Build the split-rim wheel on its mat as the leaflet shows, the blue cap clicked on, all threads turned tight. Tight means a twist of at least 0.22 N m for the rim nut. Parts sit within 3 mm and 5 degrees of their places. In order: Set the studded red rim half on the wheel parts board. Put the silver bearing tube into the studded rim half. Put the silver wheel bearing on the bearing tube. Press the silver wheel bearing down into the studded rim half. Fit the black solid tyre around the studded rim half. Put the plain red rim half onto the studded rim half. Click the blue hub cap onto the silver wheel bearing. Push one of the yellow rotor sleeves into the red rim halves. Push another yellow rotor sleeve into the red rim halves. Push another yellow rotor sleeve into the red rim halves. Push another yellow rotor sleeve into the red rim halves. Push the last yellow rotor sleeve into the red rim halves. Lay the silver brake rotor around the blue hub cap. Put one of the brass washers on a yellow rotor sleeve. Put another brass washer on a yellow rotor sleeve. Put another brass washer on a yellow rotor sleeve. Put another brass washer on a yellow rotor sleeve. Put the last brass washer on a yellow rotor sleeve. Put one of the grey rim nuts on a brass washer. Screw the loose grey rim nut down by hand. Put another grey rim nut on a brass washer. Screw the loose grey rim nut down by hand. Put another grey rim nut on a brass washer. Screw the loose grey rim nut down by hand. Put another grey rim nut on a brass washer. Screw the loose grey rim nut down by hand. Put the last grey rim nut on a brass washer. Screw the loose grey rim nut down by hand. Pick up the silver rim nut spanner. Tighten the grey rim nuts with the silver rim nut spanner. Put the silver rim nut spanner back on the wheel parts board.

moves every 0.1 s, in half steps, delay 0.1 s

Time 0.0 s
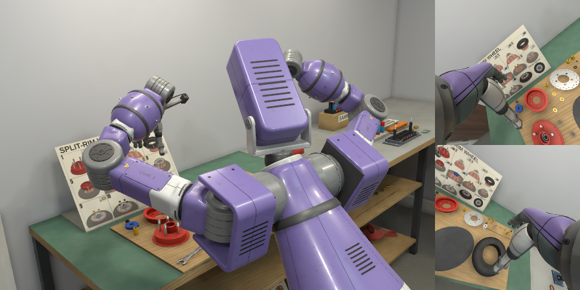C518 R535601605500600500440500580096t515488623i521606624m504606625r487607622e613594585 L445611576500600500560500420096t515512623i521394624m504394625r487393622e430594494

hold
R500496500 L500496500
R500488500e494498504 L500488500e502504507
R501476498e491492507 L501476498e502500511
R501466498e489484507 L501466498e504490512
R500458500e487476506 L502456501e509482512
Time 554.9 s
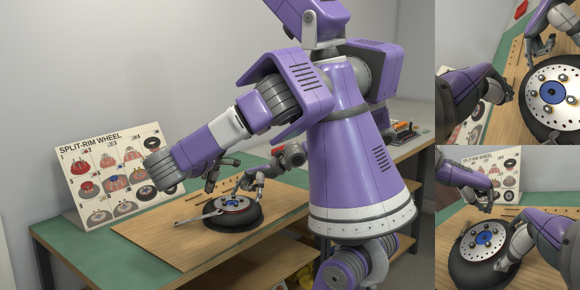C518 R516665597452575455430499572064t516491623i515597626m506543574r490540566e630615606 L486657596475597506492504400000t515458624i524449626m506450625r490459561e465600501

Ri499496501
hold
Ri499495501
hold
Ri500495501
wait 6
Ri499495501
hold
hold
Rt500501500
hold
hold
Rt500502501i499496501
hold
Rt500502500
Ri500498500
Rt501501500
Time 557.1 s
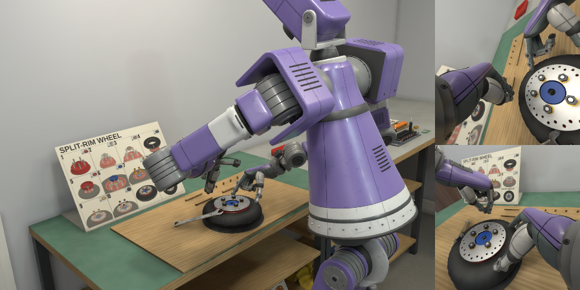C518 R516665597452575455430498572064t516490623i515596626m506543574r490540566e630615606 L486657596475597506492504400000t515458624i524449626m506450625r490459561e465600501

Rt501502501i500499500
Ri499499500
Rt501501500
hold
hold
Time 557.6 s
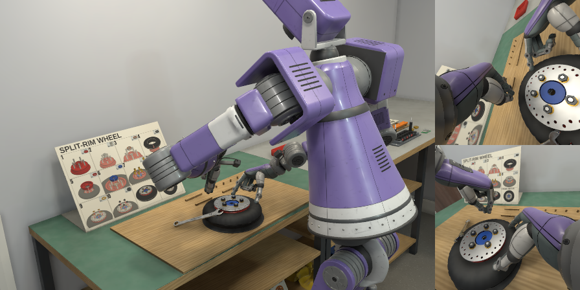C518 R516665597452576455430498572064t517491623i515597626m506543574r490540566e630615606 L486657596475597506492504400000t515458624i524449626m506450625r490459561e465600501

hold
Rt501501500
hold
hold
Rt501501501
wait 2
Rt500500499
Rt500500499
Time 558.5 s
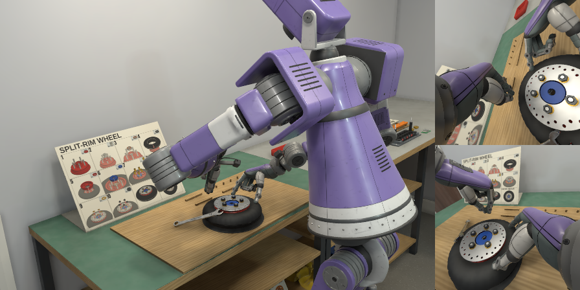C518 R516665597452575455430498572063t518492623i515597626m506543574r490540566e630615606 L486657596475597506492504400000t515458624i524449626m506450625r490459561e465600501

hold
Rt498497501
Rt497497501
Rt497497500
hold
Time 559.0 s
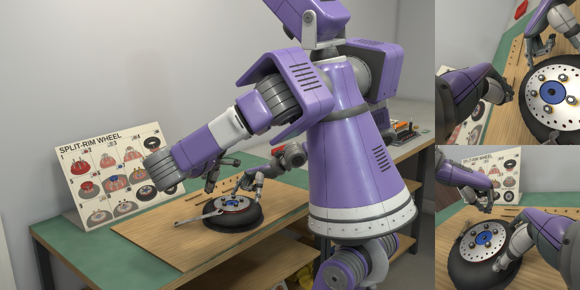C518 R516665597452575455430498572066t517489623i515597626m506543574r490540566e630615606 L486657596475597506492504400000t515458624i524449626m506450625r490459561e465600501

Rt498498499
Rt498498499
Rt498499499
Ri500499500
Rt498500500
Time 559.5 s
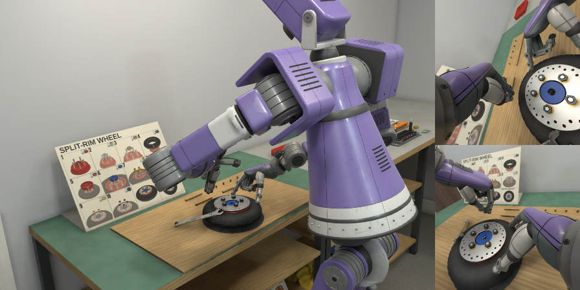C518 R516665597452575455430498572068t515487622i515597626m506543574r490540566e630615606 L486657596475597506492504400000t515458624i524449626m506450625r490459561e465600501

hold
Rt499501500
hold
Rt499502500
Rt499503501i499498501
Rt500504501
Rt500504501i500497500
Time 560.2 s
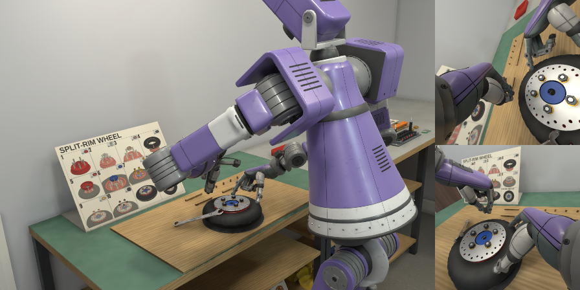C518 R516665597452575455430498572067t515488622i515597626m506543574r490540566e630615606 L486657596475597506492504400000t515458624i524449626m506450625r490459561e465600501

Rt500505501i500498500
Rt500504501
Rt500503500
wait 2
Ri499497501
hold
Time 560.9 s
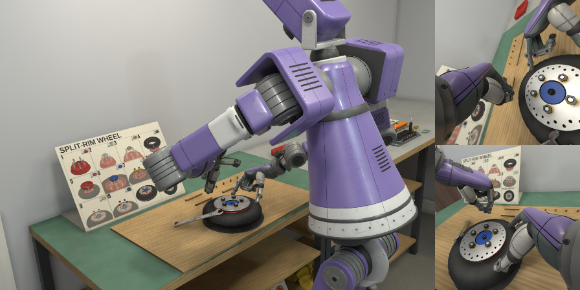C518 R516665597452576455430499572065t516490623i516598626m506543574r490540566e630615606 L486657596475597506492504400000t515458624i524449626m506450625r490459561e465600501

hold
Ri499497500
Ri499498500
hold
Ri499498500
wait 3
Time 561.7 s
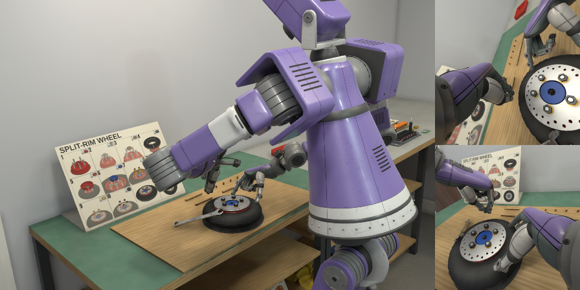C518 R516665597452575455430498572065t516490623i515597626m506543574r490540566e630615606 L486657596475597506492504400000t515458624i524449626m506450625r490459561e465600501

hold
Ri499497501
Ri499496501
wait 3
Ri500496501
hold
hold
Rt498502500
Ri499497500
hold
Rt498503501i499498500
hold
hold
Rt499502500i500497501
hold
